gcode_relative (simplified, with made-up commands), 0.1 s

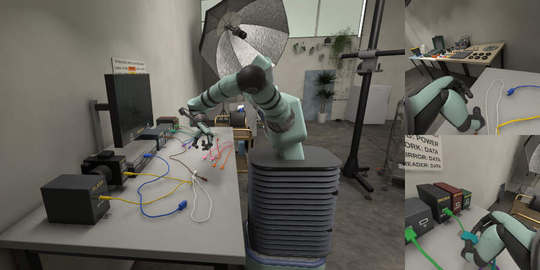R 590 -308 77, 54 16 -83, 24 -97 -3, 6, tips 15 26 91, 15 51 92, 5 38 52. L 441 409 142, 28 41 -87, 82 -57 0, 13, tips 14 -22 90, 14 -57 92, 5 -37 62. Base. Camera 339 1182 423, 11 -96 -27, -99 -11 -2

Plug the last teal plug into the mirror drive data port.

T1 G91 G1 X5.1 Y-21.5 Z-0.9 A0.1 B0.1 C-2.6 S0.0
T1 M100 (thumb) 0.2 2.3 -1.6
T1 M100 (index) 0.6 -2.1 -2.5
T1 M100 (middle) 0.0 0.3 1.0
T2 G91 G1 X0.0 Y0.0 Z0.0 A0.0 B0.0 C0.0 S13.0
